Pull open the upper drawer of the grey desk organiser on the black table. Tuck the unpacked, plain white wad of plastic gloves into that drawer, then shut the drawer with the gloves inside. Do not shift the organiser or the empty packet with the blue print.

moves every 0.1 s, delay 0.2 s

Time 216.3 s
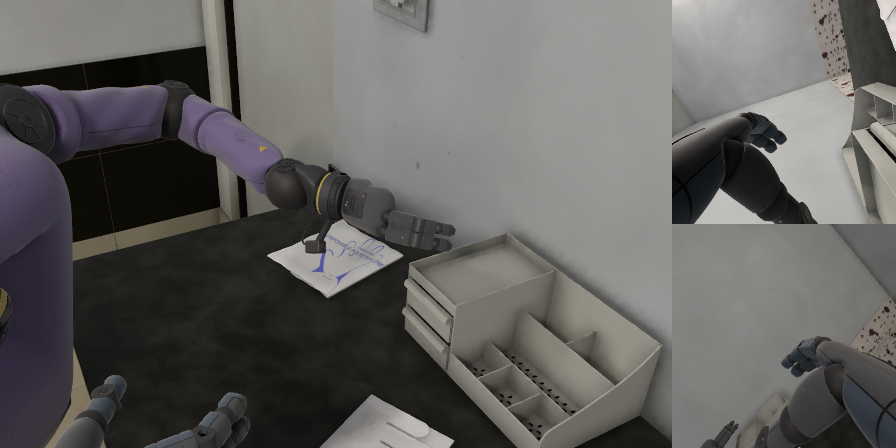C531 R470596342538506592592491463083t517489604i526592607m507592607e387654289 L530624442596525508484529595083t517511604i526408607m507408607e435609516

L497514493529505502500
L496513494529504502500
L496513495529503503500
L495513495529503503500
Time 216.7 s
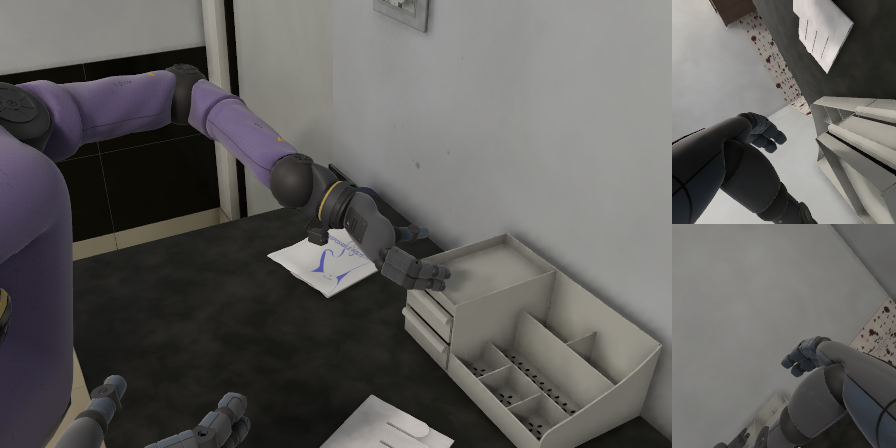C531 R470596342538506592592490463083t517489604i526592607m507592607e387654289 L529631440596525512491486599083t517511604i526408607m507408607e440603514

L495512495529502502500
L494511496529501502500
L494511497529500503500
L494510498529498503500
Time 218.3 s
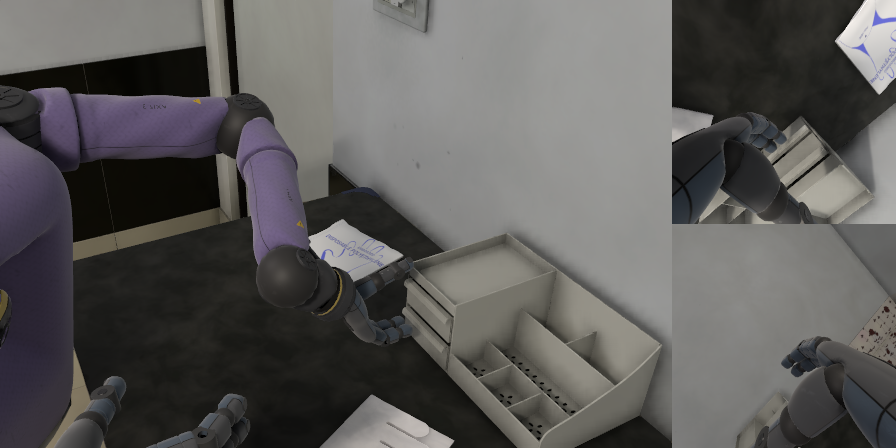C531 R470596341538506592592491463083t517489604i526592607m507592607e387654289 L521646439588503547503400502083t517511604i526408607m507408607e466604483

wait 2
L498498500
hold
L499498501
hold
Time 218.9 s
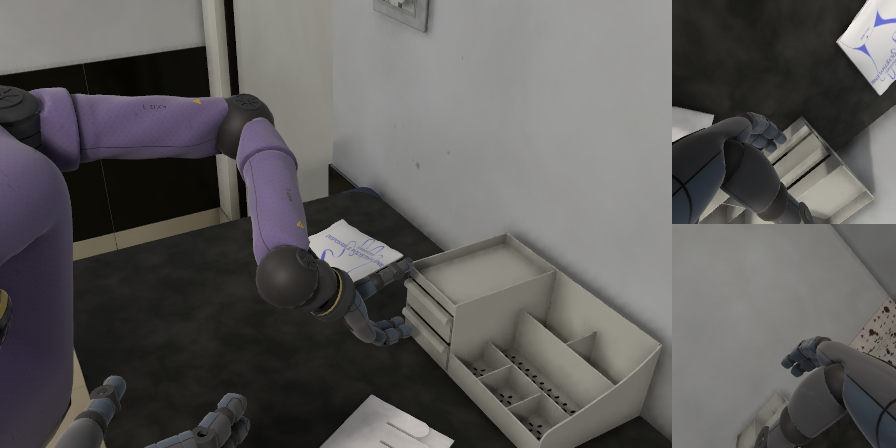C531 R470596341538506592592490463083t517489604i526592607m507592607e387654289 L521646439588503547503400502083t517511604i526408607m507408607e466604483

L499498500
L499497500500501500500
L501490504500504500500
L504485508500506500500
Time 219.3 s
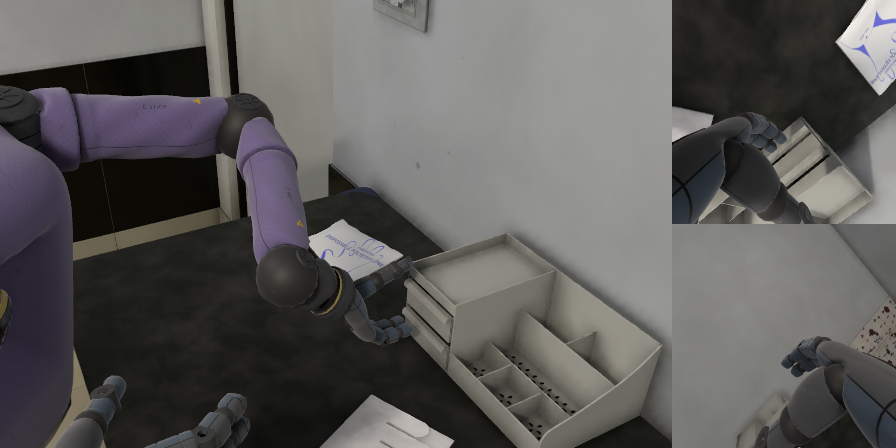C531 R470596341538506592592491463083t517489604i526592607m507592607e388654289 L521646439588503547503400502083t517511604i526408607m507408607e466603483

L509489509
L513496508500500500500
L512498506500498500500
L508498504
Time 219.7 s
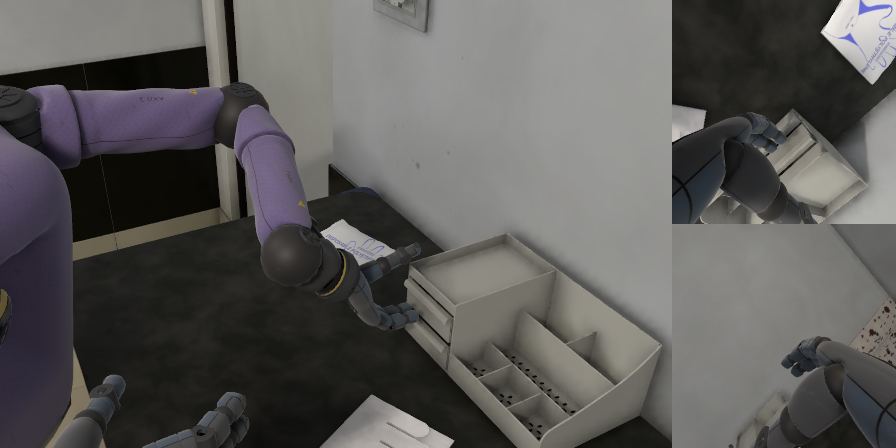C531 R470595341538506592592490463083t517489604i526592607m507592607e387654289 L525642443590504543503400502083t517511604i526408607m507408607e464601487

L504498502
L501497501
L500495501
L499493501
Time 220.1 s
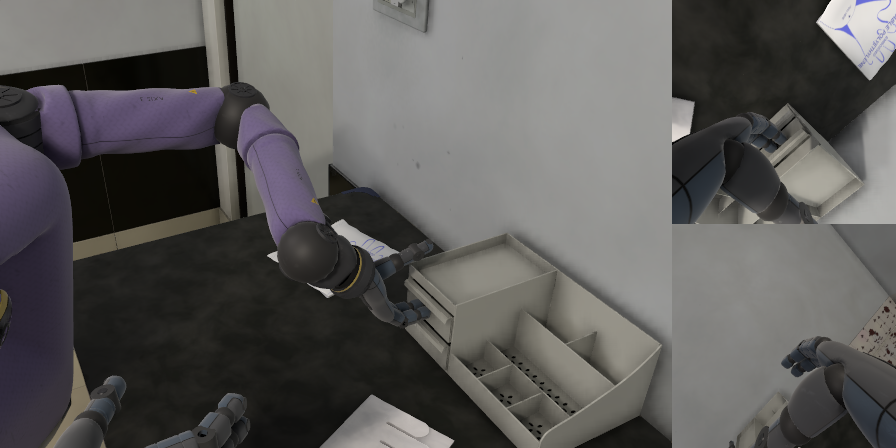C531 R470596341538506592592491463083t517489604i526592607m507592607e388654289 L528642444590504544503400502083t517511604i526408606m507408606e464601487

L499493500
L499494500
L499495500
L497496499
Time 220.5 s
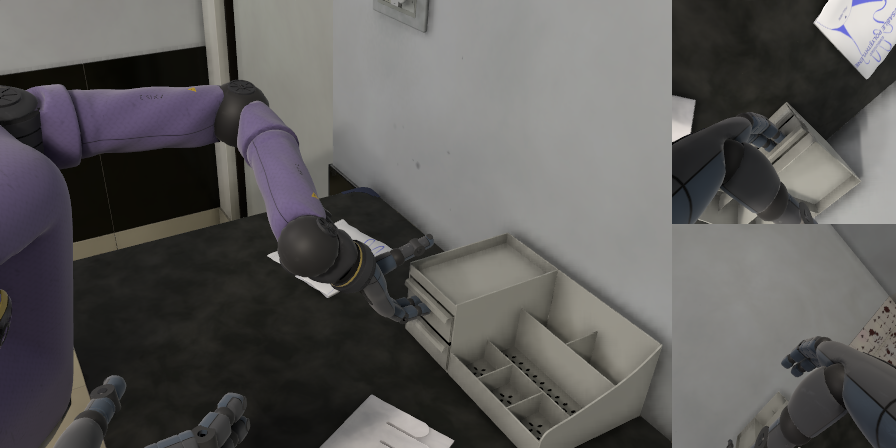C531 R470596341538506592592491463083t517489604i526592607m507592607e388654289 L528640444590504544503400502083t517511604i526407606m507407606e464600487

L495497497
L492498496i500502500m500502500
L487499494500502500500
L482499492500503500500
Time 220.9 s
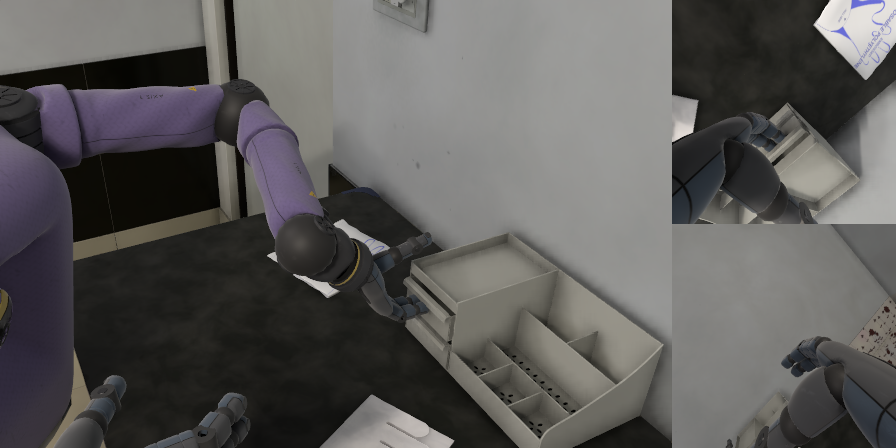C531 R470596341538506592592490463083t517489604i526592607m507592607e388654289 L526640443590504544503400502083t517511604i526407606m507407606e464600487

L477498490500503500500i500502501m500502501
L474498488500503500500
L472499487501503500500
L471499486500503500500
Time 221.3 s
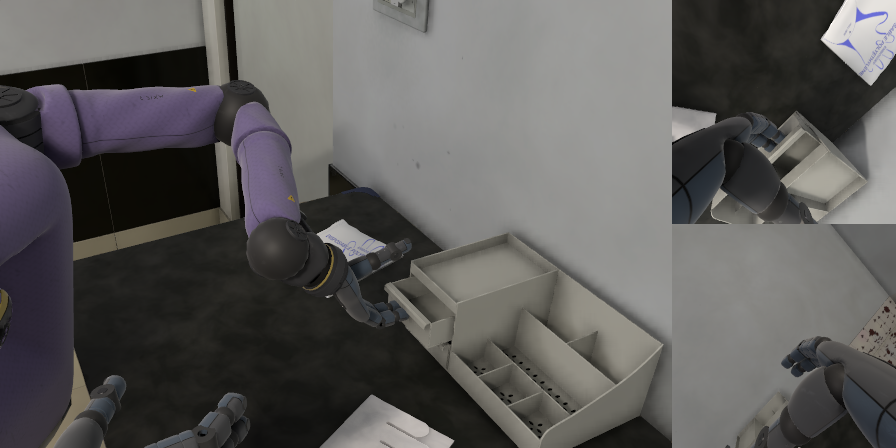C531 R470596341538506592592490463083t517489604i526592607m507592607e387654289 L517639439592504539503400502083t517511604i526408607m507408607e464601488

L471499486500504500500
L472498487500504500500e504500493
L476498489500503500500
L481498491500502500500i500501500m500501500
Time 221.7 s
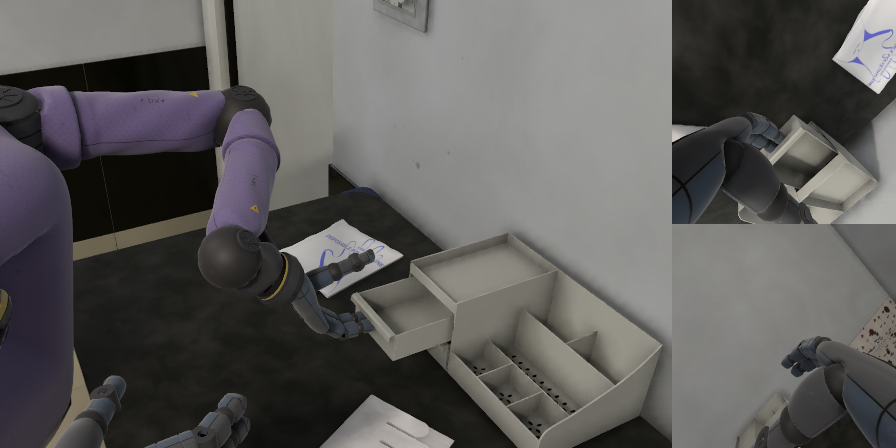C531 R470596341538506592592491463083t517489604i526592607m507592607e388654289 L505640433594504534503400501083t517511604i526408607m507408607e465602486

L486499494
L491499497500501500500
L496499498
hold
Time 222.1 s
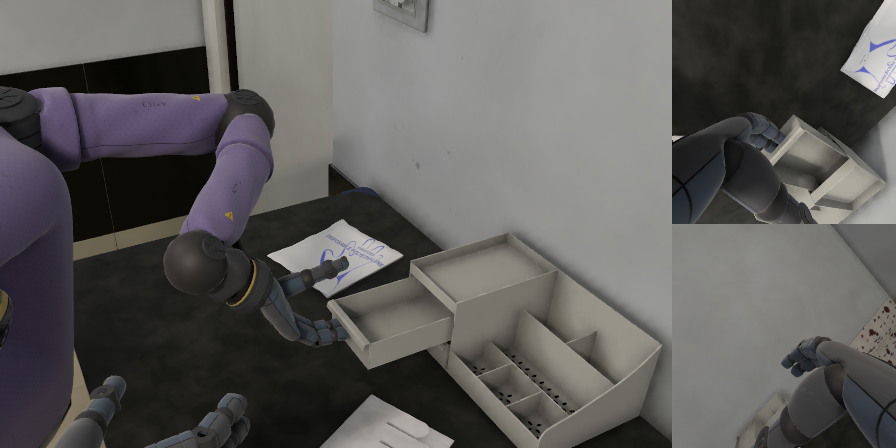C531 R470596341538506592592490463083t517489604i526592607m507592607e388654289 L499640430595504531504400501083t517511604i526408607m507408607e466602483

L499498500
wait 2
Lm500501500
L499498500i500500499m500500499
Li500500499m500500499
Li500500501m500500501
Li500501501m500501501
Li500501501m500501501
hold
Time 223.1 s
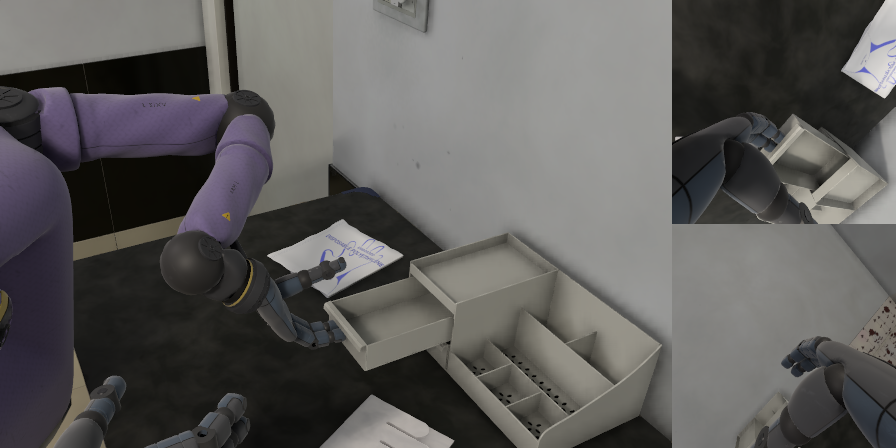C531 R470596341538506592592491463083t517489604i526592607m507592607e388654289 L499640430595504531504400501083t517511604i526407607m507407607e466602483

L499500499
L498503497500499499500
L494504494i500502500
L488503493500499500500i500501500
L488504489493497501500
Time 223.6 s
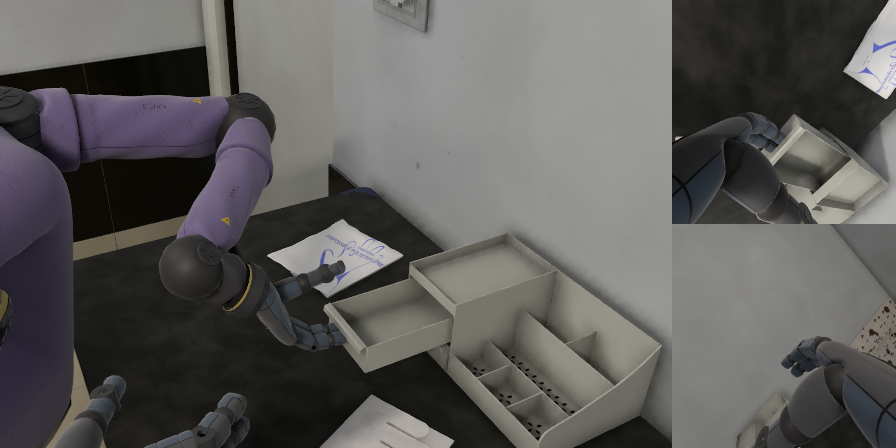C531 R470596341538506592592491463083t517489604i526592607m507592607e388654289 L498641428595503532503400501083t517511604i526408607m507408607e467604481

L492505482481495501500
L495506480474492501500
L496506481473490501500
L498505483474489500500
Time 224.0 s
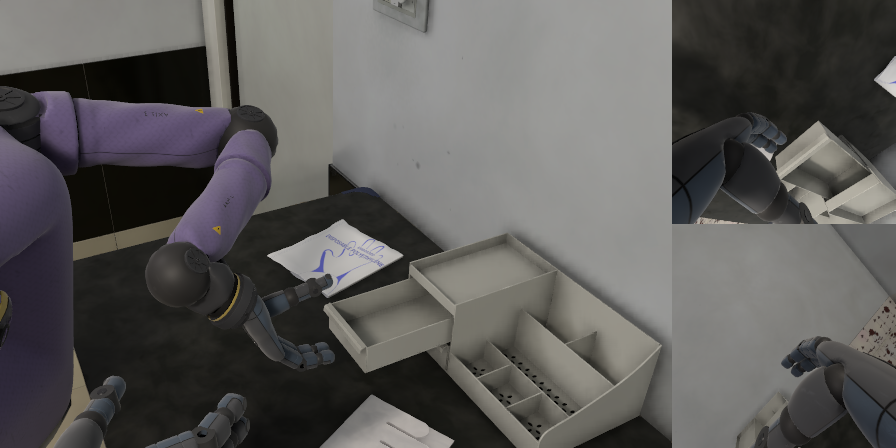C531 R470596341538506592592491463083t517489604i526592607m507592607e388654289 L495644422592513538503403525083t517511604i526408607m507408607e467608479

L499503485474488499500
L500502488475487498500
L501501490476486498500e497508501
L502501492476485497500e496508501
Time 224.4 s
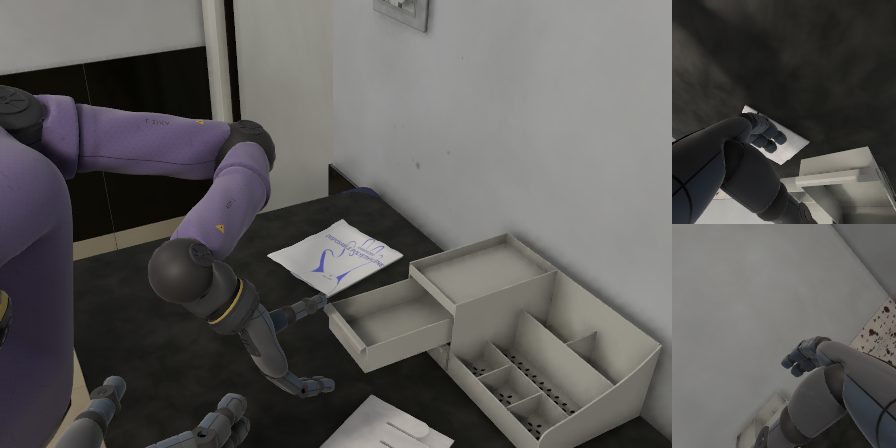C531 R470596341538506592592491463083t517489604i526592607m507592607e388654289 L494646415584528546494420560083t517511604i526408607m507408607e466613479

L502500494477484496500e495510501
L502501495477483496500e495512501
L502501494477483496500
L502502493477484496500
